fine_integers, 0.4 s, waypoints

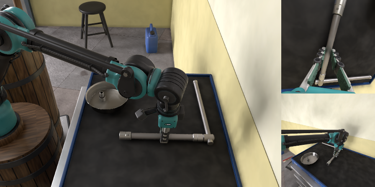R 645 566 979, -19 6 -98, -92 33 20, 19. Camera 1180 310 1673, -72 23 -66, 31 95 0
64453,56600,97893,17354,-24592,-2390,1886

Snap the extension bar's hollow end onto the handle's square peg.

63015,53574,98063,17224,-24599,-2322,0
